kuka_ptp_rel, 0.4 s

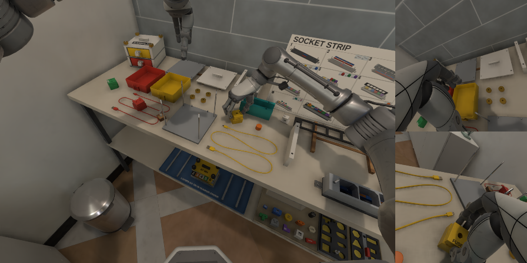R joints 56 48 -41 91 102 -83 -55, 646 -184 890, 1 0 -100, -21 98 0, 41, tips 14 24 133, 25 81 135, 7 81 135, -11 44 70. L joints 101 41 -67 79 -108 85 -121, 695 16 1138, 0 0 -100, -100 0 0, 104, tips 9 10 133, 25 -112 135, 7 -113 135, -11 -113 131. Torso joints 668. Base. Camera 135 -3 1364, 66 -2 -75, -3 -100 0

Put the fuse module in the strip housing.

R: PTP_REL {A1 0.10, A2 -0.06, A3 -0.01, A4 0.01, A5 0.01, A6 -0.02, A7 0.11}
R: GRIP(52.2)
